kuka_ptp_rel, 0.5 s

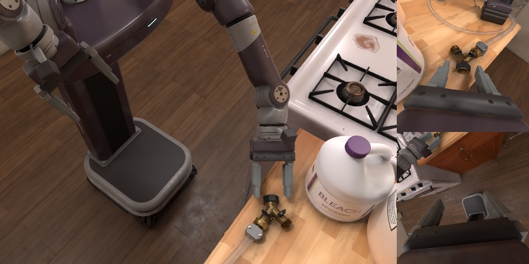R joints 38 -13 3 141 36 45 129, 299 -261 260, 37 23 -90, -16 -94 -30, 94. L joints -18 61 37 33 -89 -28 -113, 662 -116 36, 49 -65 -58, -79 -61 1, 60. Torso joints 785. Camera 725 -487 777, -33 45 -83, 80 60 0

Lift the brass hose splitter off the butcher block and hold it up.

R: PTP_REL {A1 0.05, A2 -0.01, A3 0.00, A4 0.01, A5 0.01, A6 0.02, A7 -0.05}
L: PTP_REL {A1 -0.82, A2 6.87, A3 -5.90, A4 -2.41, A5 -2.23, A6 0.64, A7 3.10}
